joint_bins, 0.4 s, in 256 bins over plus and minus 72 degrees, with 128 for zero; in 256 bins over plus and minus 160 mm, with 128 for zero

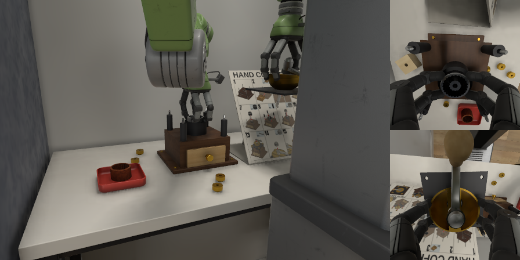R joints 5 -66 94 90 107 162 7, 325 -221 258, 0 0 -100, -8 100 0, 79, tips 19 -48 147, 18 46 147, -18 46 147, -18 -48 147. L joints -29 10 13 88 123 145 151, 453 -14 119, 0 0 -100, -100 1 0, 35, tips 19 26 130, 18 -25 130, -18 -25 130, -18 26 130. Torso joints 833. Base. Camera -238 289 287, 89 -39 -25, -40 -92 0

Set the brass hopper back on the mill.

128 128 128 128 128 128 128 129 128 128 128 128 128 128 128 128 128 128 128 128 128 128 128 128 128 128 128 82 128 135 130 128 119 131 128 119 131 128 137 131 128 128 128 128
